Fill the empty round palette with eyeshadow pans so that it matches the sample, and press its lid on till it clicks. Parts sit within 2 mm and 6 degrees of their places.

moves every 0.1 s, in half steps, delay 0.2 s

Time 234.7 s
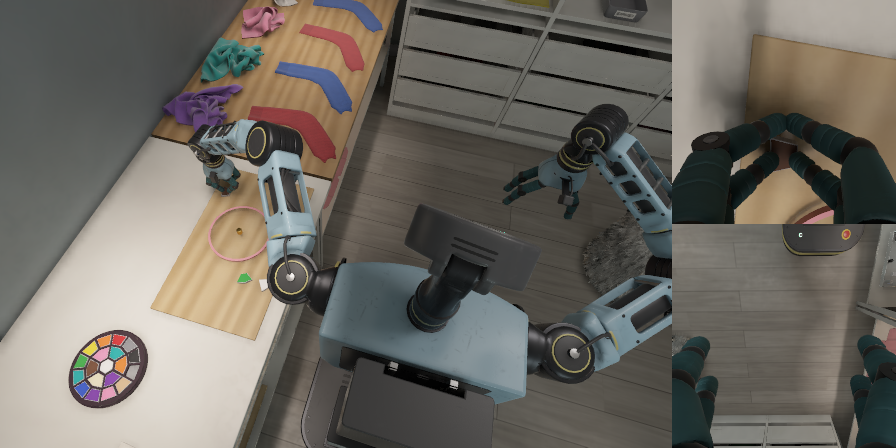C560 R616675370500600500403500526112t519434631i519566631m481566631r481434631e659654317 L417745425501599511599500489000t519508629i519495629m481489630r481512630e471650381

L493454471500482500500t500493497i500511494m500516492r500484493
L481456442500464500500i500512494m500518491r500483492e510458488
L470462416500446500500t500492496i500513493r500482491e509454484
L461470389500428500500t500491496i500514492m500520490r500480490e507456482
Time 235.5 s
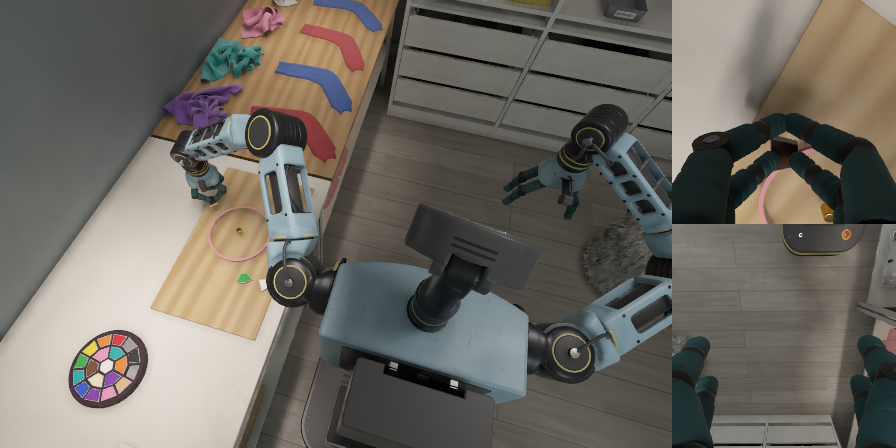C560 R616675370500600500403500526112t519434631i519566631m481566631r481434631e659654317 L409733402496599511592499540000t519507629i519496628m481489630r481512630e473637376

L454500352498408500500i500519488m500525485r500475486e474498493
L456500349498408500500t500487493i500520487m500527484r500474485e466504492
L458500347498408500500t500486493i500521487r500473485e462508493
L462500346498410500500t500486492i500522485m500529482r500472483e453514490
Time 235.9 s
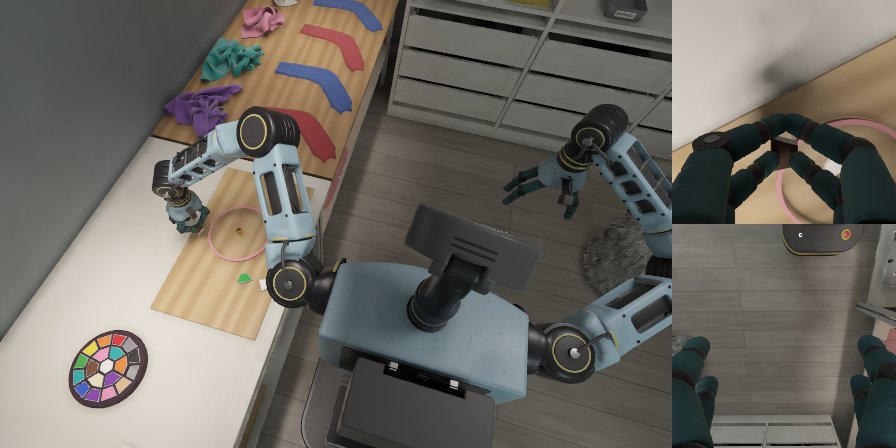C560 R616675370500600500403500526112t519434631i519566631m481566631r481434631e659654317 L401733377492599507557499582000t519507628i519496628m481489630r481512630e468635374

L462500346498408500500t500485492i500523485r500471483e447518489
L464500348498408500500t500484492i500524484m500530481r500470482e441524487
L466500348498408500500t500484491i500525483m500531480r500469481e434528482
L468500347498410500500t500483490i500526482m500532479r500468479e428532475
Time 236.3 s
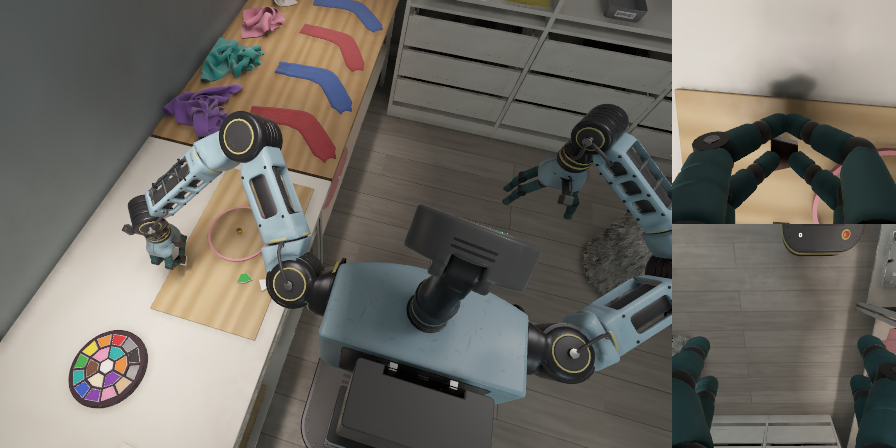C560 R616675370500600500403500526112t519434631i519566631m481566631r481434631e659654317 L394733350490599501504499600000t519506628i519496628m481489630r481512630e458637371

L470500347498410500500i500526481m500533478r500467479e425536469
L470498349498408500500e422542462
L472500349498408500500e420546454
L475502352498410500500e420548443
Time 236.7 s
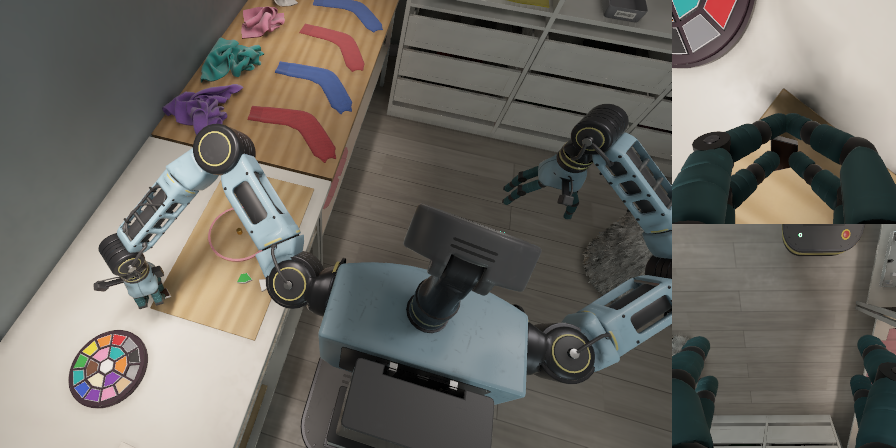C560 R616675370500600500403500526112t519434631i519566631m481566631r481434631e659654317 L388733323491600496450499586000t519506628i519496628m481489630r481512630e445643365

L478508356498412500500r500468479
L480516367498418500500i500526482
L483524383498428500500
L488532413500446502500
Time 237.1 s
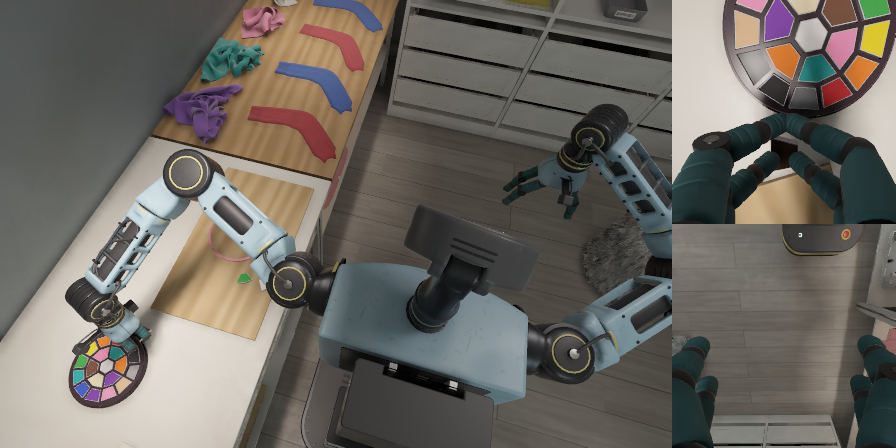C560 R616675370500600500403500526112t519434631i519566631m481566631r481434631e659654317 L384734297496600491411500546000t519506628i519496628m481489630r481512630e430653354

L493536442500464502500
L497532470498480502500
L500526488
hold
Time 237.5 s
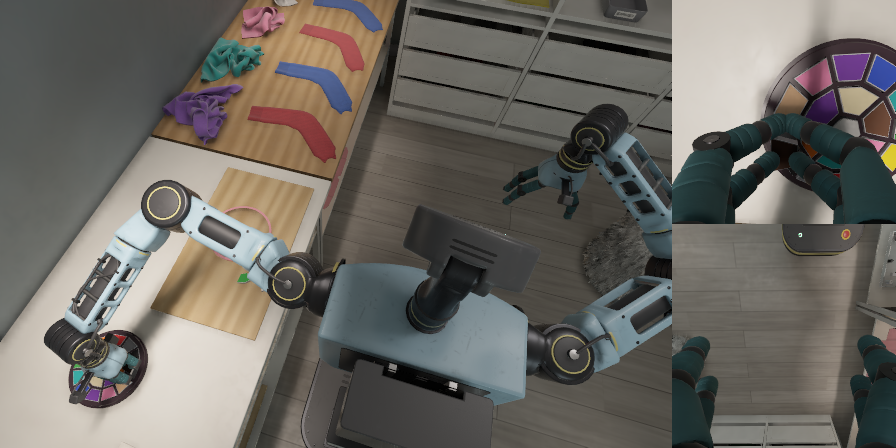C560 R616675370500600500403500526112t519434631i519566631m481566631r481434631e659654317 L382740282499600491401500516000t519506628i519496628m481489630r481512630e424659345

hold
Lm500532479
hold
hold
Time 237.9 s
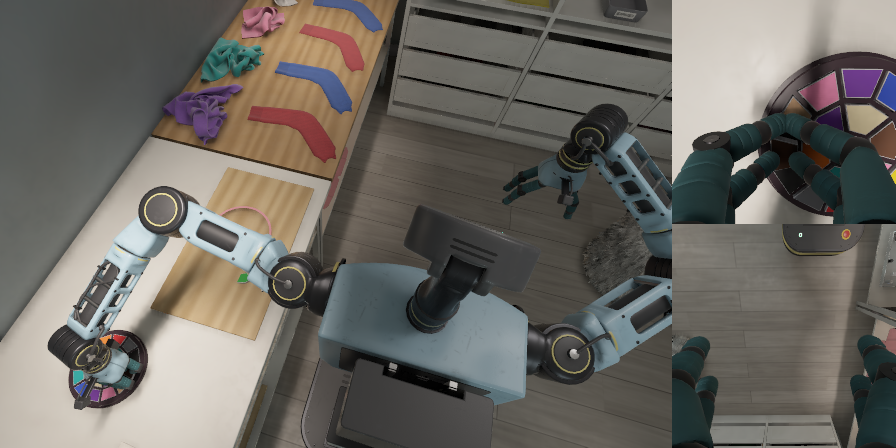C560 R616675370500600500403500526112t519434631i519566631m481566631r481434631e659654317 L382742282498599489401500514000t519506628i519496628m481489630r481512630e424660345

L501502496502500500500
L501504496504500499500
L501508496
L500510498
L500510498
L502508498
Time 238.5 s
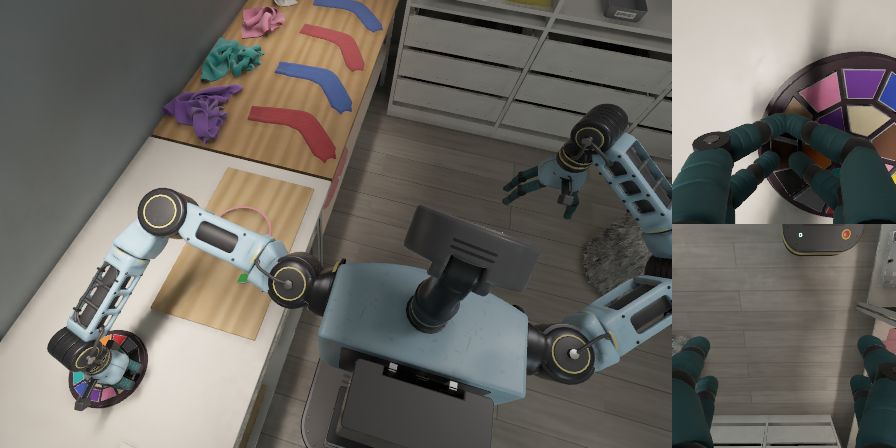C560 R616675370500600500403500526112t519434631i519566631m481566631r481434631e659654317 L382744281499600491401500514000t519506628i519496628m481489630r481512630e423660344

hold
L502502498
hold
hold
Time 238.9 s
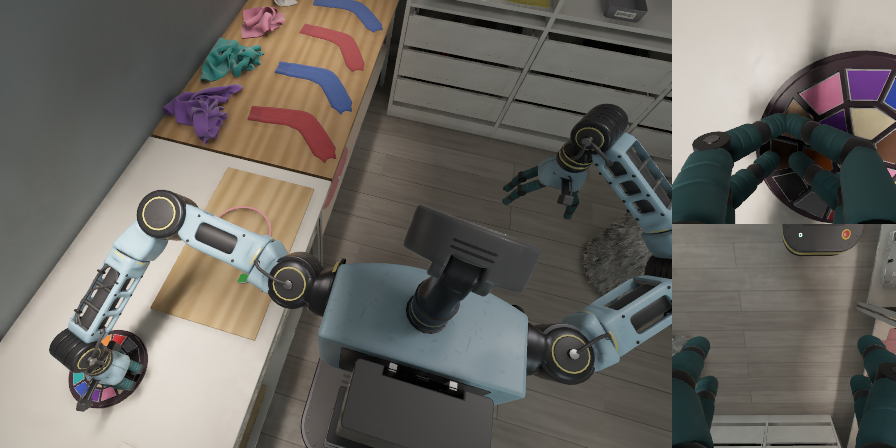C560 R616675370500600500403500526112t519434631i519566631m481566631r481434631e659654317 L382745281499600491401500514000t519506628i519496628m481489630r481512630e423661344

Lt500486492i500522485m500529482r500471483
L502498498t500499498i500505495m500513492r500487493
L502496498t500515502i500485502m500492500r500507500
L500492498t500520503i500477503m500484501r500515501
L500482498m500482502r500517502
L502474500m500488501r500512501
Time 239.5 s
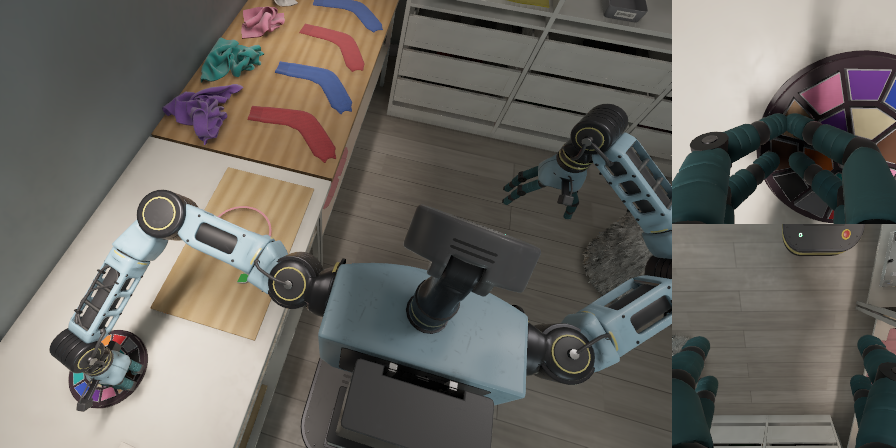C560 R616675370500600500403500526112t519434631i519566631m481566631r481434631e659654317 L382745281499600491401500514006t519514629i519491628m481487629r481513629e423660344

L506458511500502500500i500494501m500495500r500505500
L511444526500504500500m500499500r500501500
L523440557500508500500
L534446585500512500500
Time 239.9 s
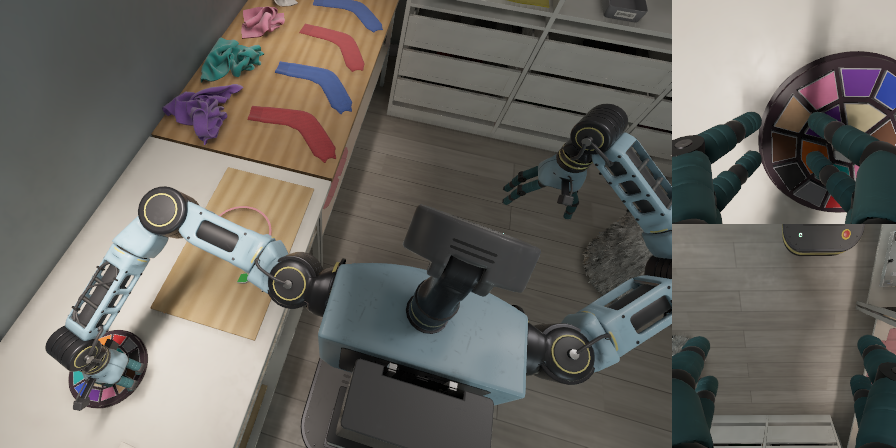C560 R616675370500600500403500526112t519434631i519566631m481566631r481434631e659654317 L382739283499600491401500514037t519527631i519474631m481473631r481527631e425658347

L545460614500516498500
L552472629500520498500e591448585
L560484637502520498500e602452581
L562492639502522498500e611460575
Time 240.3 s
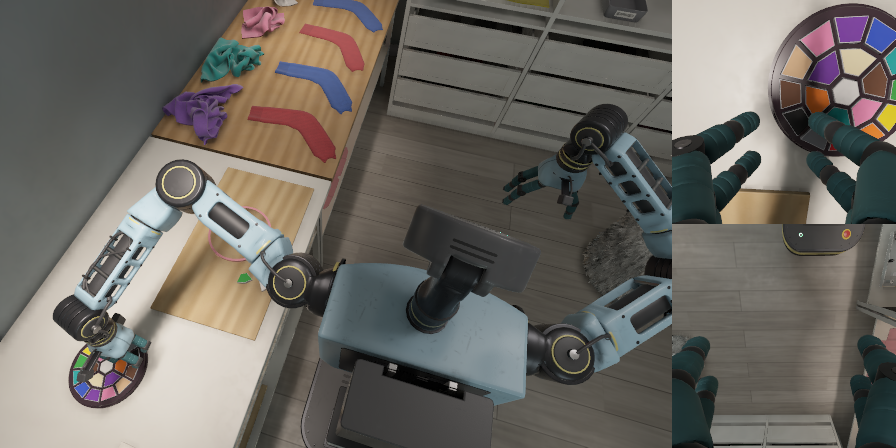C560 R616675370500600500403500526112t519434631i519566631m481566631r481434631e659654317 L388730299497599490402499522037t519527631i519473631m481473631r481527631e437650362

L566498638502522498500e616470566
L568500638500522498500e622476557
L570500636500520498500e624482546
L572500635500520498500e627488536
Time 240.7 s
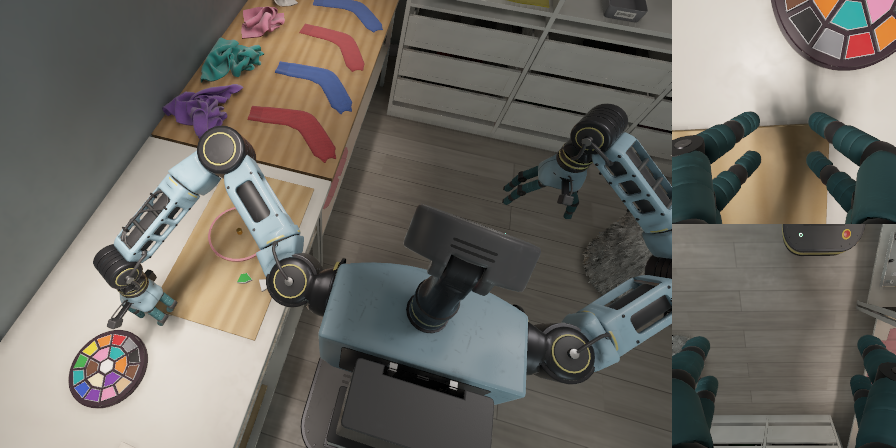C560 R616675370500600500403500526112t519434631i519566631m481566631r481434631e659654317 L399729324496599491406499535037t519527631i519473631m481473631r481527631e458643374

L575500633502520498500
L577500632502522498500
L579504632502522498500e619504507
L581508630502522498500e611506498
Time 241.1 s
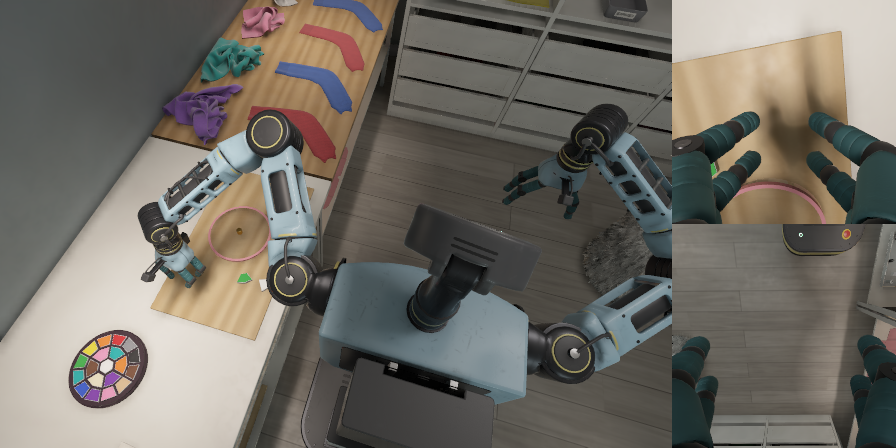C560 R616675370500600500403500526112t519434631i519566631m481566631r481434631e659654317 L411729348495599491411500546037t519527631i519473631m481473631r481527631e481642380

L577518618502520500500e597514494
L568526603502516500500e574518495
L553536576502512498500e546520498
L536540550502508498500e525518502
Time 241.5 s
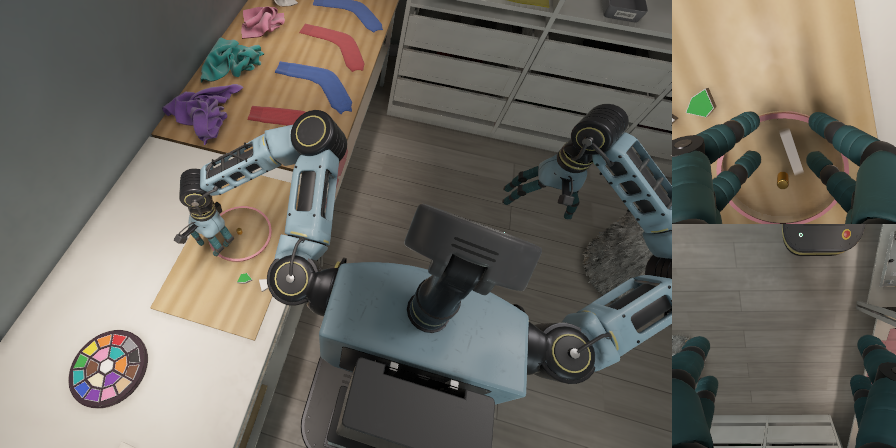C560 R616675370500600500403500526112t519434631i519566631m481566631r481434631e659654317 L425731371493599491418499557037t519527631i519473631m481473631r481527631e499645379

L519530525
hold
hold
hold
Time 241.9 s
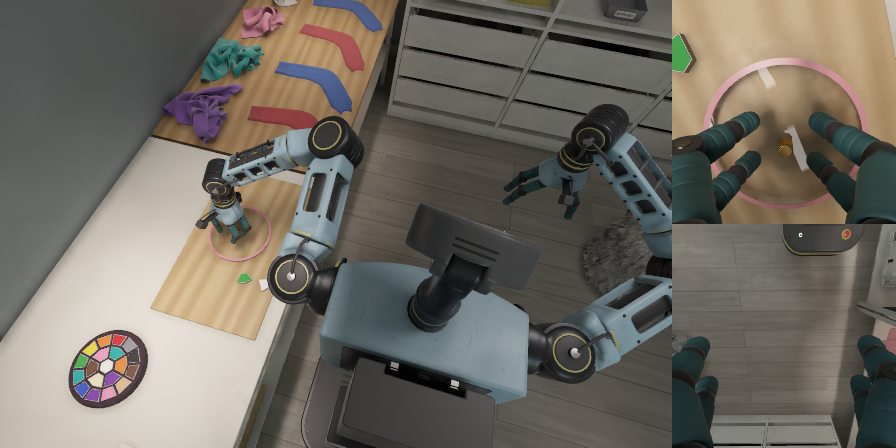C560 R616675370500600500403500526112t519434631i519566631m481566631r481434631e659654316 L431737379493599492421500561037t519527631i519473631m481473631r481527631e502647379

L498512500t500494500i500506500m500506500r500494500
L496524501t500488500i500512500m500512500r500488500
L496530501t500488500i500512500m500512500r500488500
L498526500t500492500i500511500m500512500r500488500
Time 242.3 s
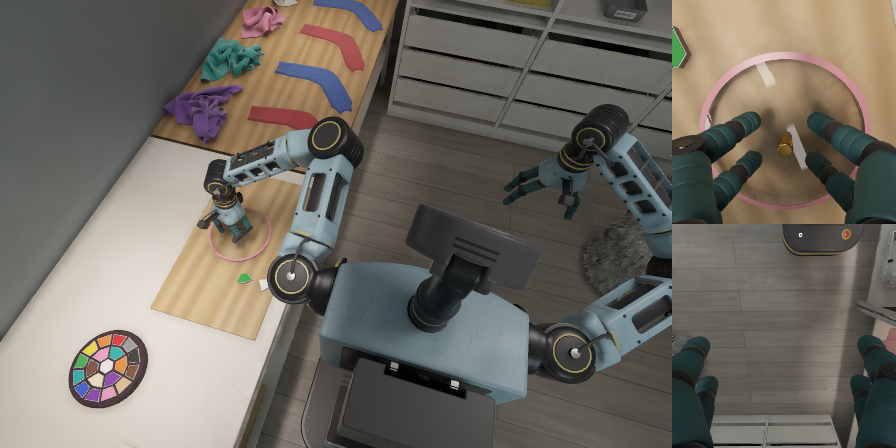C560 R616675370500600500403500526112t519434631i519566631m481566631r481434631e659654316 L431739380494599492421500561027t519521631i519478631m481477631r481523631e502648380

L498516498t500491497i500513496m500513496r500487496
Lt500496500i500504500m500501500r500496500
Lt500491496i500514494m500516493r500485493
Lt500484491i500524485m500529483r500471483
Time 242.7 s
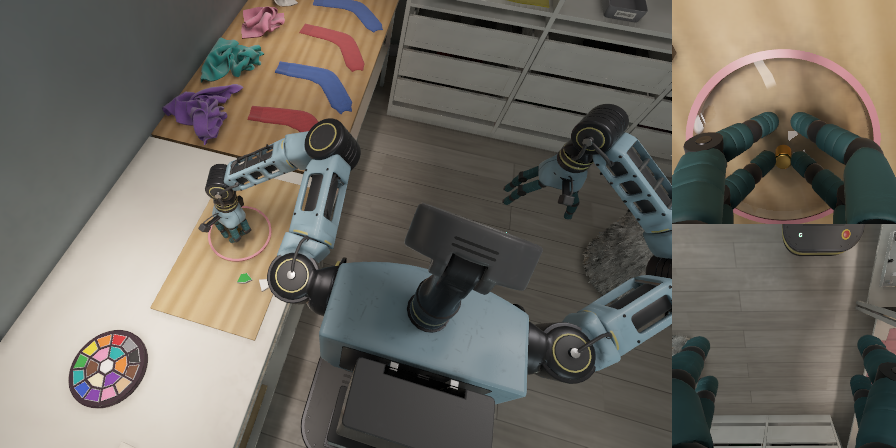C560 R616675370500600500403500526112t519434631i519566631m481566631r481434631e659654316 L431742380494599492421500561003t519510630i519491630m481486631r481513631e501650381

Lt500481489i500528481m500534479r500467479
L500500498t500487493i500520487m500530483r500471483
Lt500488494i500519488m500528484r500473484
Lt500489494i500518489m500528485r500473485
Lm500527485r500474485
L500498498i500517489
L500494498r500474486
L500488498
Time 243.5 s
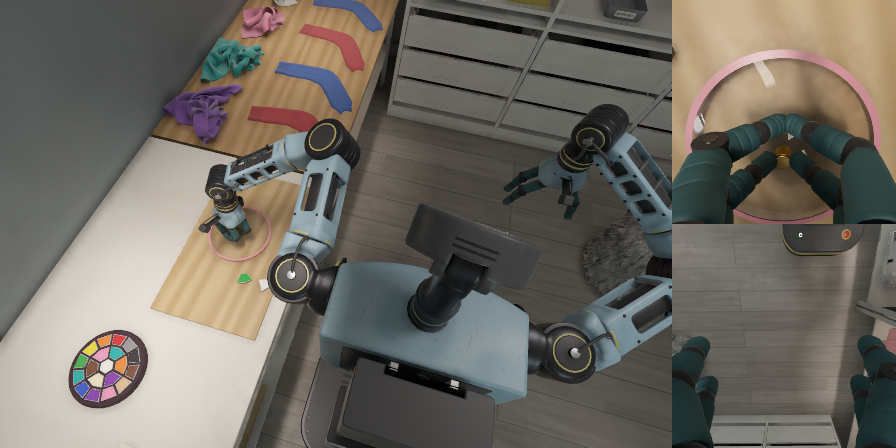C560 R616675370500600500403500526112t519434631i519566631m481566631r481434631e659654316 L431742380494599492421500561000t519506628i519496627m481487630r481512630e501650381

L500478498
L499470496
L492462487i500517490
L481460473e491476494
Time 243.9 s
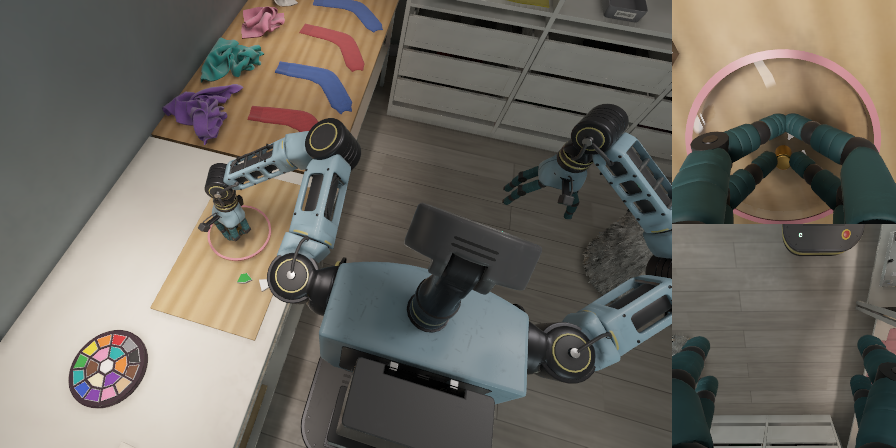C560 R616675370500600500403500526112t519434631i519566631m481566631r481434631e659654317 L431740380494599492421500561000t519506628i519496627m481487630r481512630e502649380

L462460446e469472498
L444466417m500526486e445474500
L425472392e419478503
L414482375t500489495e396484501
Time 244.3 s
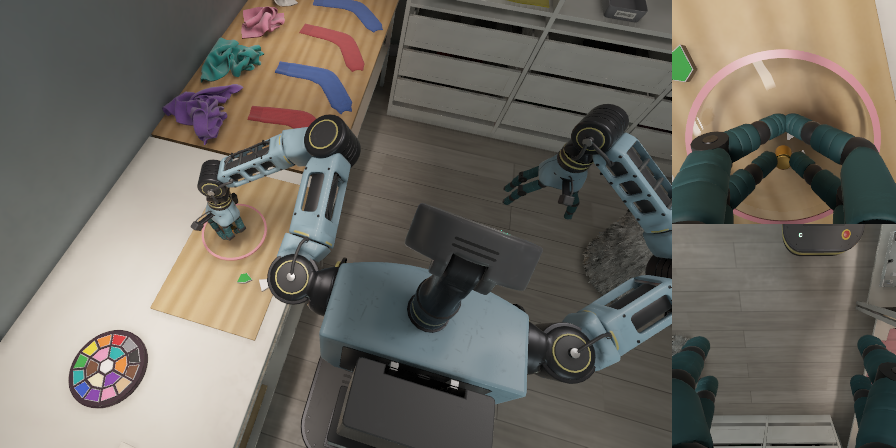C560 R616675370500600500403500526112t519434631i519566631m481566631r481434631e659654317 L426733374494600492421499561000t519506628i519496628m481487630r481512630e497644379

L409490368e379490496
L406496367e372498487
L406498365t500490494i500516490r500475486e367504476
L406500363t500490495m500525487r500475487e368510465
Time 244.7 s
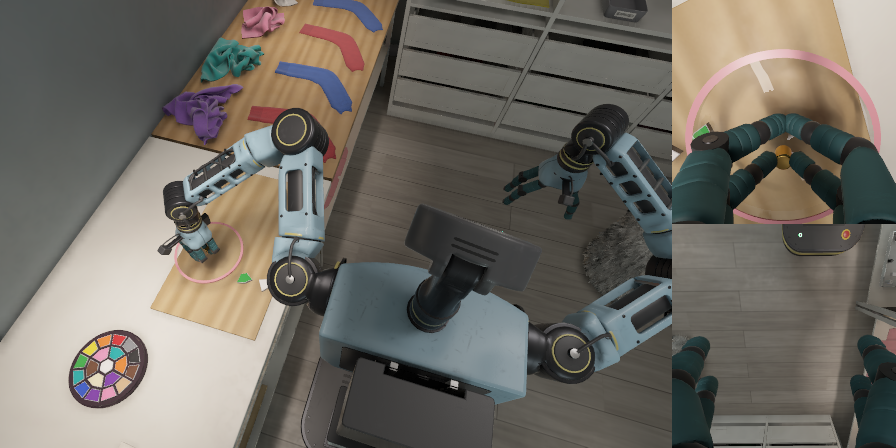C560 R616675370500600500403500526112t519434631i519566631m481566631r481434631e659654317 L411730352494600493421500561000t519506628i519496628m481487630r481512630e476642379

L406500363i500515491r500476487e369516453
L406500363t500490495i500516490m500526486r500475486e374524444
L406498365i500517490e382530434
L406498365e388536423
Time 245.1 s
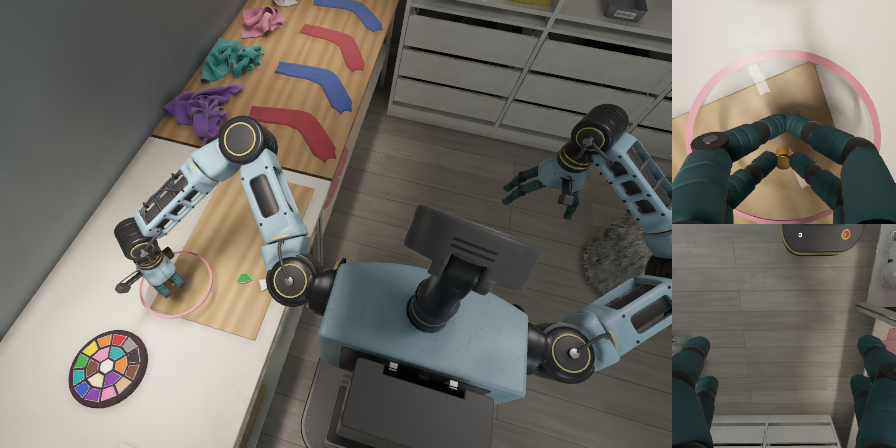C560 R616675370500600500403500526112t519434631i519566631m481566631r481434631e659654317 L394730329495600493421500561000t519506628i519496628m481487630r481512630e451644370

L406502365
L408506364
L416512375
L427516389
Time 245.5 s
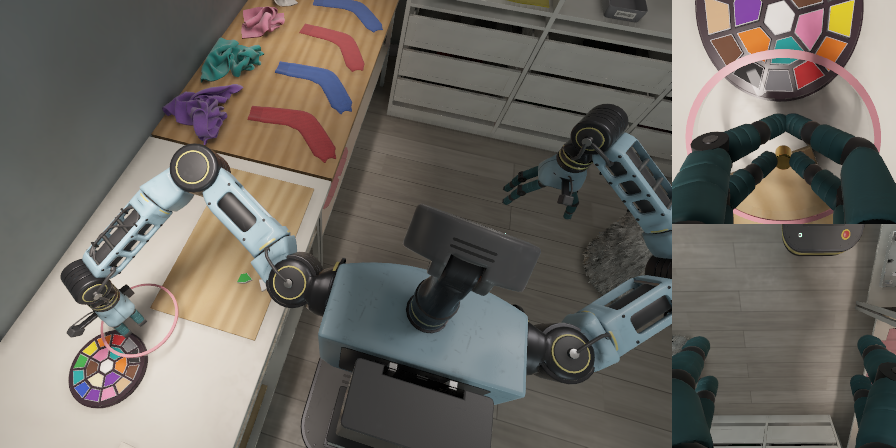C560 R616675370500600500403500526112t519434631i519566631m481566631r481434631e659654317 L377731305495600492421501561000t519506628i519496628m481487630r481512630e431652355

L444522419
L464526446
L481526473
L492522489
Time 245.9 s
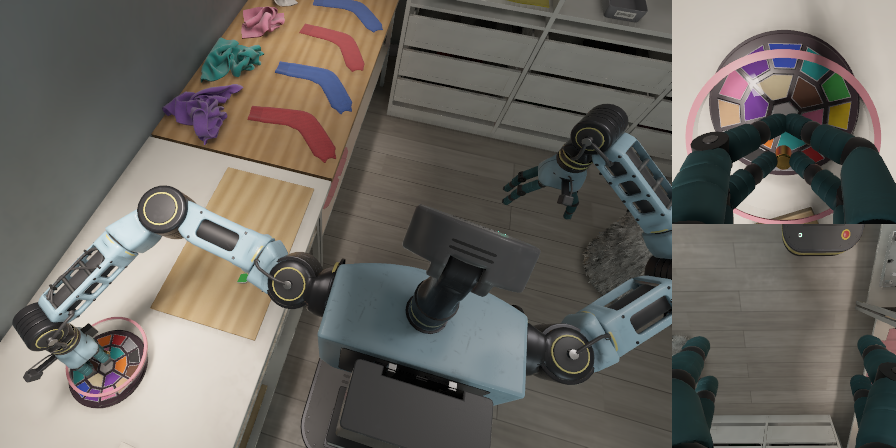C560 R616675370500600500403500526112t519434631i519566631m481566631r481434631e659654317 L365734287495600492421501561000t519506628i519496628m481487630r481512630e422662341

L498514498
hold
L500500498
hold
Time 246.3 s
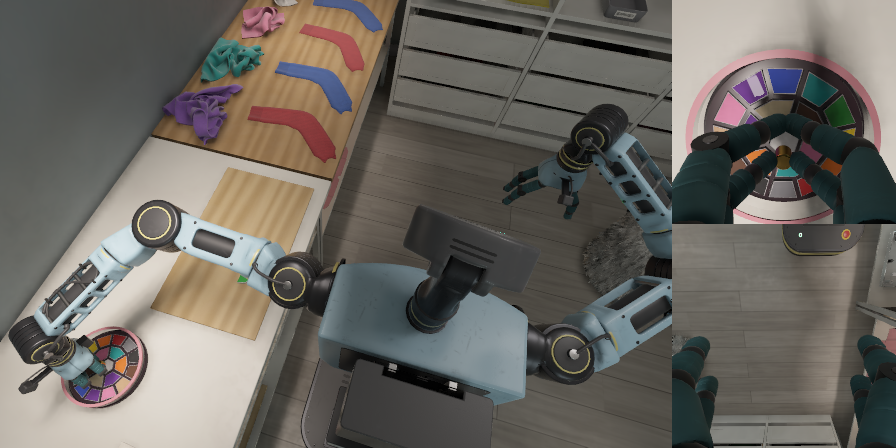C560 R616675370500600500403500526112t519434631i519566631m481566631r481434631e659654317 L363738285494600492421500561000t519506628i519496628m481487630r481512630e421663339

hold
L502500498
L502504498
L502508498
L502510498
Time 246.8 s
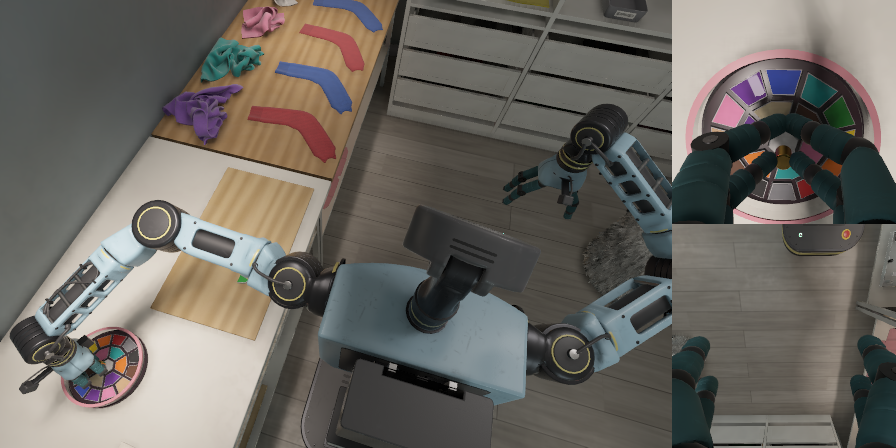C560 R616675370500600500403500526112t519434631i519566631m481566631r481434631e659654317 L363739285494599492421500561000t519506628i519496628m481487630r481512630e421663339

L502512498
L502512498
L502512498
L502512498
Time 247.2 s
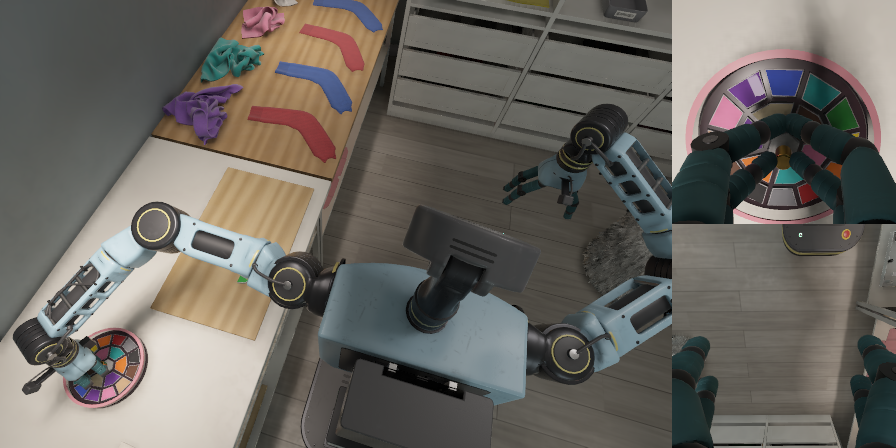C560 R616675370500600500403500526112t519434631i519566631m481566631r481434631e659654317 L363741284494599492421500561000t519506628i519496628m481487630r481512630e421664338

L500512498
L500516498r500474486
L500520498t500489495m500526486
L500522498t500489494i500518489m500527485r500474485
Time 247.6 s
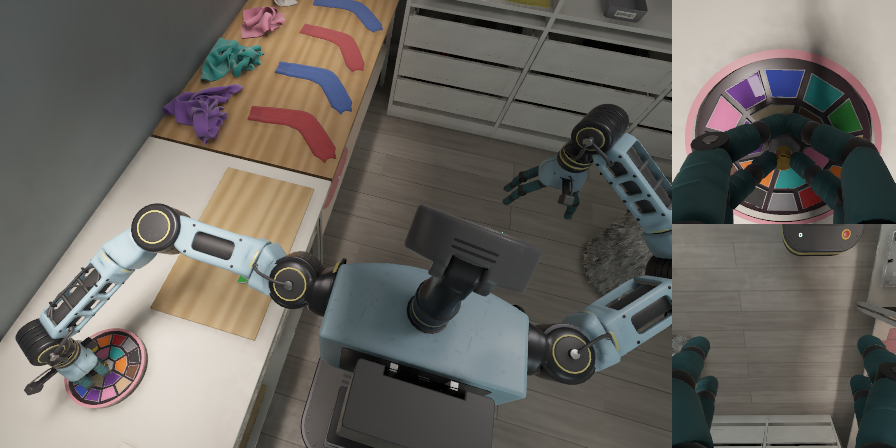C560 R616676370500600500403500526112t519434631i519566631m481566631r481434631e659654317 L363742284494599492421500561000t519506628i519496628m481487630r481512630e420664338

L500522498t500488494r500473485
hold
Lt500487493i500520487m500528484r500471484
Lt500486492i500521486m500529483r500470482
L500510498
L500502498m500530483r500469482
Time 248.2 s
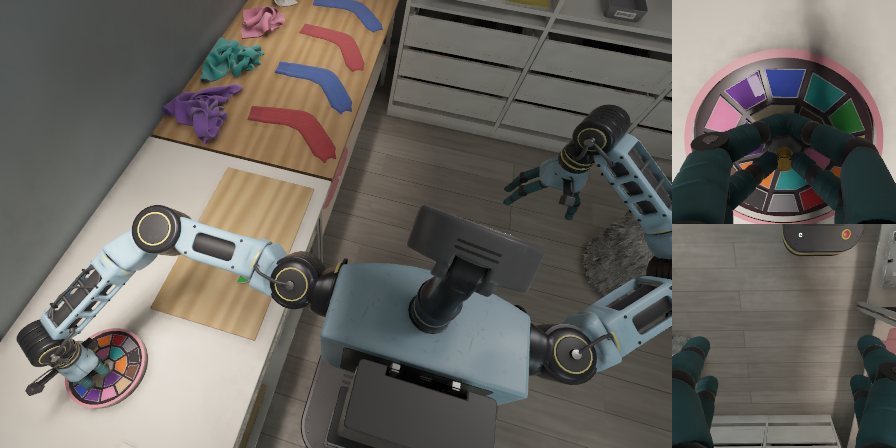C560 R617676370500600500403500526112t519434631i519566631m481566631r481434631e659654317 L364743284494600493421500561000t519506628i519496627m481488630r481513630e420665337

L500494498t500486492i500522485m500531482
L500488498t500485492m500531481r500468481
L500486498
L500484498t500486492m500531481
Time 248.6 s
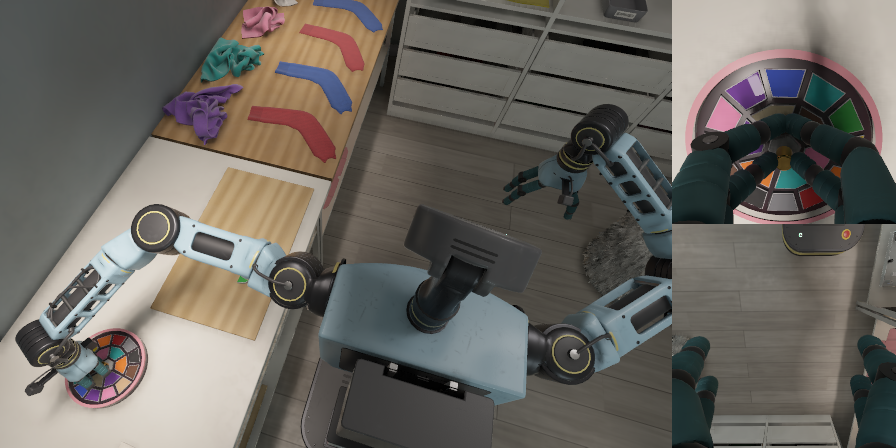C560 R616675370500600500403500526112t519434631i519566631m481566631r481434631e659654317 L363742284494600492421500561000t519506628i519496627m481488630r481513630e420664338

L502484498i500521486m500530482r500469482
Lr500470482
Lt500487493i500520487m500530483
Lm500529483r500471483
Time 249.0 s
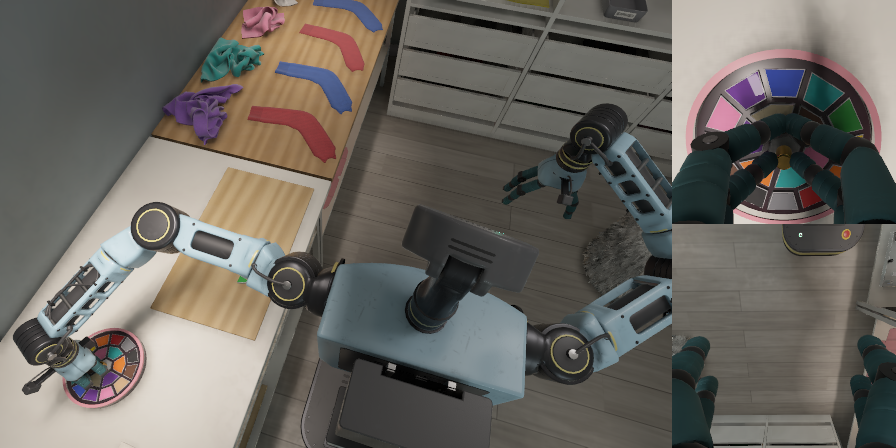C560 R616675370500600500403500526112t519434631i519566631m481566631r481434631e659654317 L363740284494599492421500561000t519506628i519496627m481488630r481513630e421664338

hold
Lt500488493m500529483
Li500519488r500471484
L504496499t500488494m500528484r500472484
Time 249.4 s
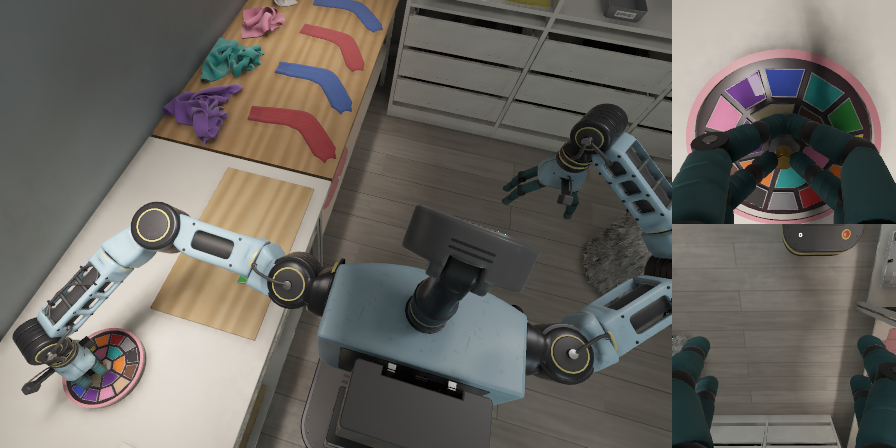C560 R616675370500600500403500526112t519434631i519566631m481566631r481434631e659654317 L363740284494599492421500561000t519506628i519496627m481488630r481513630e421664338

L504502499
L502506500m500529483r500471483
L502506498m500528484
L502502498r500472484
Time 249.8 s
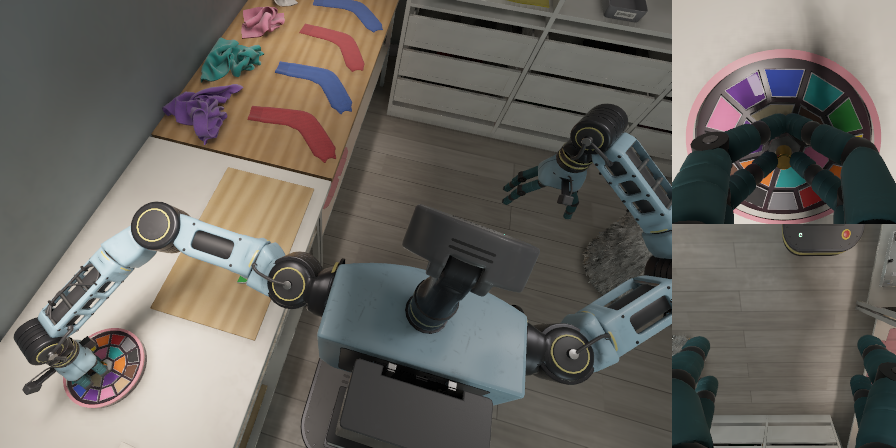C560 R616675370500600500403500526112t519434631i519566631m481566631r481434631e659654317 L363741284494599492421500561000t519506628i519496627m481488630r481513630e421664338

hold
Li500518488
Lt500488494
Li500518489
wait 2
Lm500527485
L502496498t500496497i500509494m500519490r500481490
Lt500516503i500486503m500495500r500505500
L502494498t500530504i500465504m500474501r500526501
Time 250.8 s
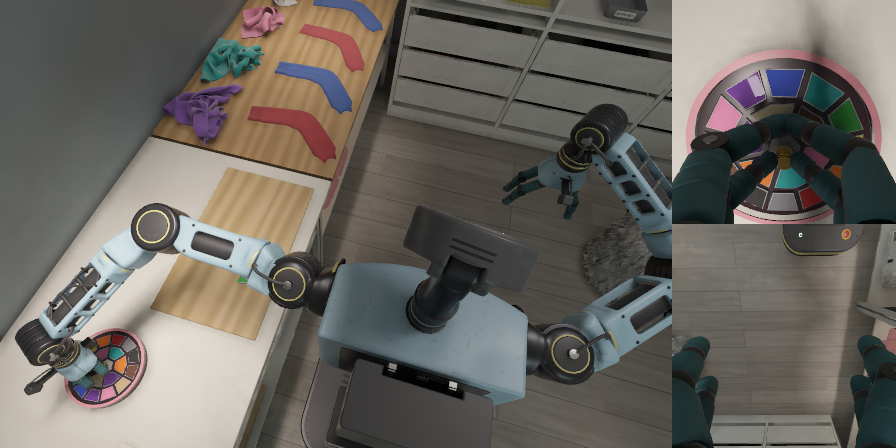C560 R616675370500600500403500526112t519434631i519566631m481566631r481434631e659654317 L363742284494599492421500561000t519507628i519496627m481487630r481513630e420664338

L502492500t500532503i500462504m500469500r500531500
L502488500t500523500m500473500
L502478498t500511499m500487499r500513499
L502466498
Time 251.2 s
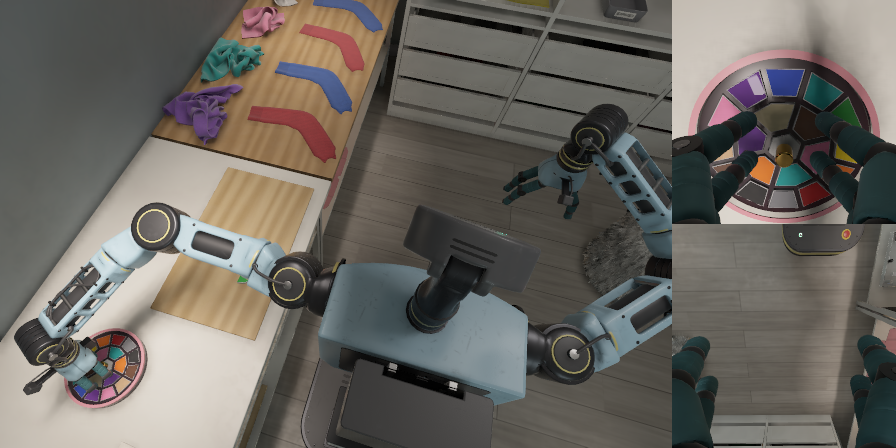C560 R616675370500600500403500526112t519434631i519566631m481566631r481434631e659654317 L363741285494599492421500561060t519539631i519463632m481461631r481539631e421664338

L506446499m500499500r500501500
L510428500
L519414503
L525408504
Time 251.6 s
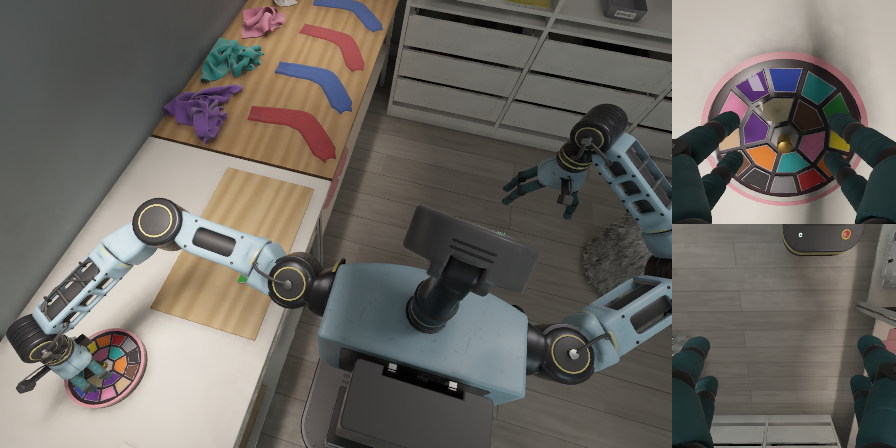C560 R616675370500600500403500526112t519434631i519566631m481566631r481434631e659654317 L364732285493599492421500561069t519543631i519457631m481457631r481543631e422662341

L534414506
L536424506
L536442506
L531460504e513480518
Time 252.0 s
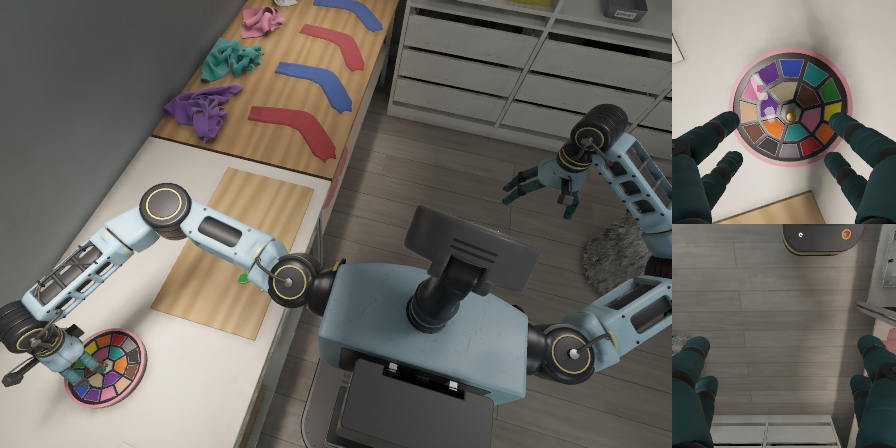C560 R616675370500600500403500526112t519434631i519566631m481566631r481434631e659654317 L369717286493599492421499561069t519543631i519457631m481457631r481543631e425658346

L521478502
hold
hold
hold
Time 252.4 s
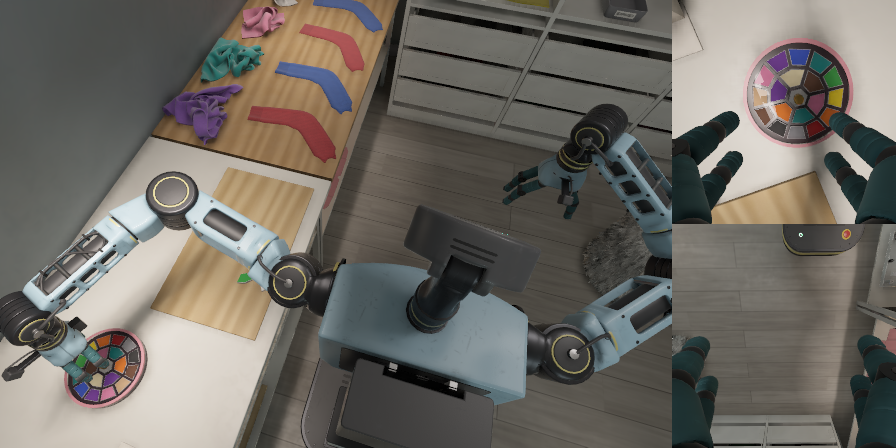C560 R616675370500600500403500526112t519434631i519566631m481566631r481434631e659654317 L373712287493599492421500561069t519543631i519457631m481457631r481543631e427655349

hold
hold
L504498497
hold
hold
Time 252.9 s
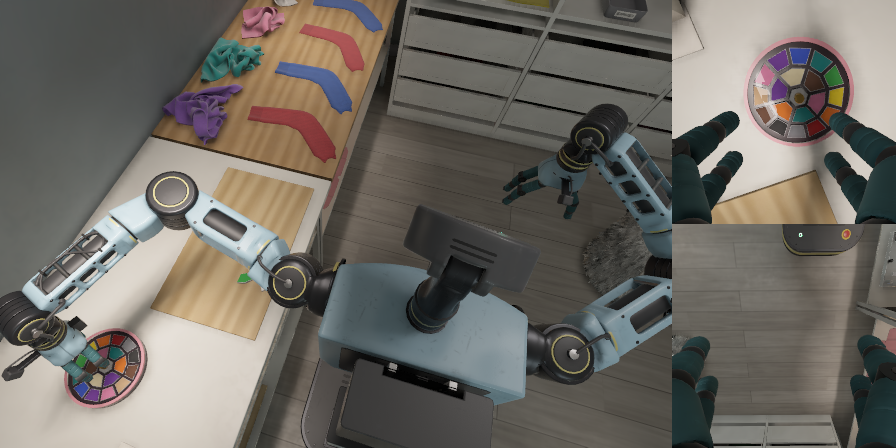C560 R616675370500600500403500526112t519434631i519566631m481566631r481434631e659654317 L373712287494599492421500561069t519543631i519457631m481457631r481543631e427655349

hold
hold
hold
hold
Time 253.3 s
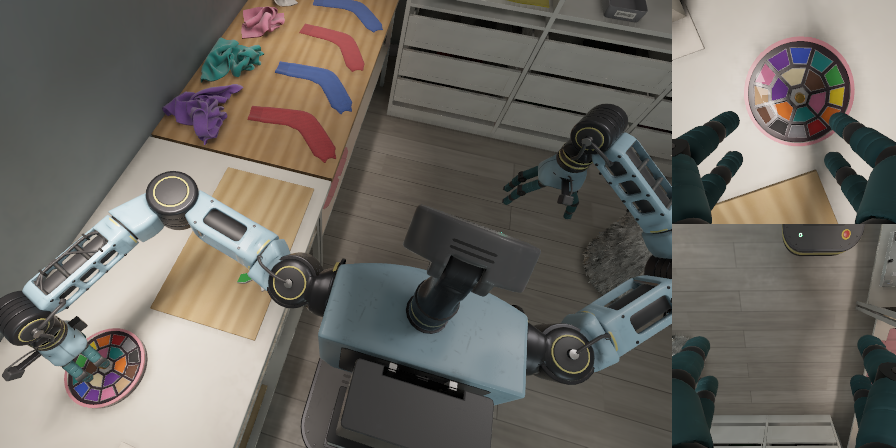C560 R616675370500600500403500526112t519434631i519566631m481566631r481434631e659654317 L373712287494599492421500561069t519543631i519457631m481457631r481543631e427655349

hold
hold
hold
hold
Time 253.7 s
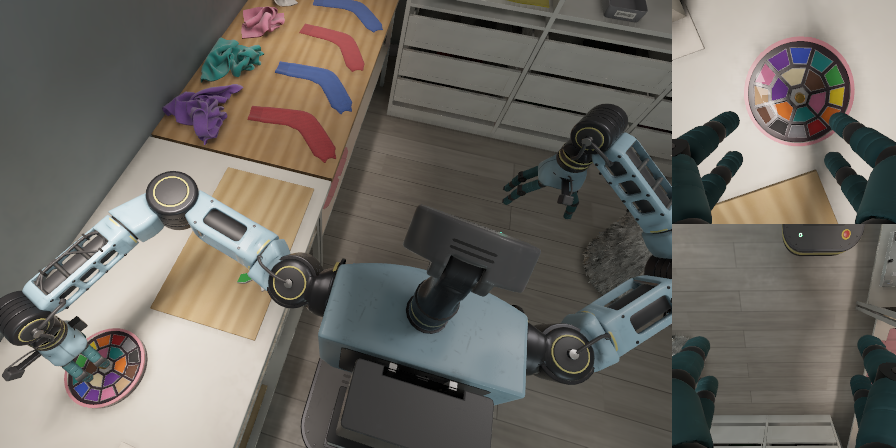C560 R616675370500600500403500526112t519434631i519566631m481566631r481434631e659654317 L373712287494599492421500561069t519543631i519457631m481457631r481543631e427655349

done
